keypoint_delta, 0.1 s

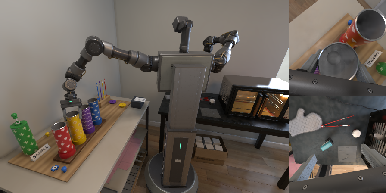R 672 347 1490, 0 100 0, 100 0 -2, 110. L -449 481 699, 13 88 -45, -96 -1 -29, 73. Base. Camera 1532, 0 43 90, 100 0 0

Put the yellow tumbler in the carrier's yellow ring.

R501500500 L500505500509500503490500497 B500500500
